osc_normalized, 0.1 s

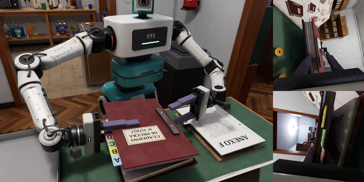R 470 -286 114, 23 97 -7, -2 -7 -100, 29. L 490 -140 123, 1 -100 -6, -1 -6 100, 66. Base. Camera 907 -564 536, -74 48 -48, 53 85 2

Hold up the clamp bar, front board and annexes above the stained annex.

[0.016, -0.192, -0.087, -0.148, 0.031, -0.062, 0.40, 0.046, 0.054, -0.023, -0.008, -0.008, 0.033, -0.01, 0.000, 0.000, 0.000]
